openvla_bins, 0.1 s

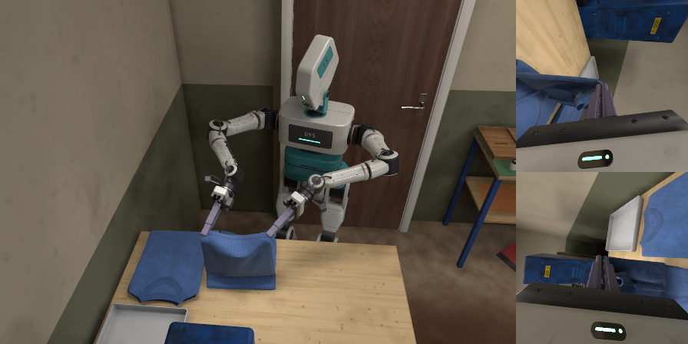R -192 222 1493, -38 83 -41, 6 47 88, 4. L 44 220 1462, -66 68 -31, -6 -46 -88, 3. Base. Camera 1387, -3 -77 -63

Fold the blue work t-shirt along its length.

128 131 122 131 128 128 4 127 131 121 129 127 129 0 128 128 128
